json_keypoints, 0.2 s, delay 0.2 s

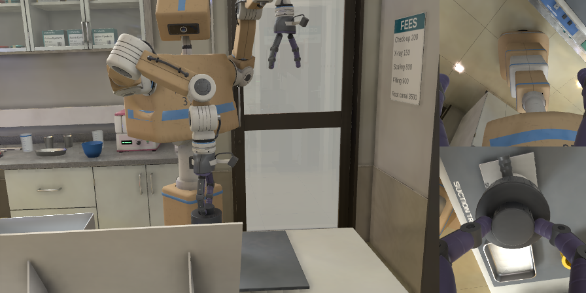R 432 -319 133, -1 0 -100, 53 -85 0, 40, tips 0 -28 146, 0 28 146. L 392 95 494, 2 0 -100, 0 -100 0, 126, tips 0 75 146, 0 -74 147. Base. Camera 1151 -974 496, -70 69 -20, 71 70 -3
{"right": {"points": [433.4, -318.6, 253.0, 416.6, -293.1, 133.2, 448.2, -343.9, 132.9], "thumb": [0.0, -28.3, 146.0], "index": [0.0, 28.1, 146.1]}, "left": {"points": [389.7, 95.1, 613.5, 392.0, 21.8, 493.7, 392.1, 167.9, 493.4], "thumb": [0.0, 74.5, 146.0], "index": [0.0, -74.1, 146.5]}, "base": [0.0, 0.0, 0.000]}

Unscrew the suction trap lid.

{"right": {"points": [433.0, -318.7, 257.7, 427.9, -281.3, 137.6, 437.3, -356.5, 137.7], "thumb": [0.0, -36.6, 145.9], "index": [0.0, 36.1, 146.2]}, "left": {"points": [389.4, 95.8, 613.7, 391.8, 22.4, 493.9, 391.8, 168.5, 493.5]}, "base": [0.1, 0.0, 0.000]}
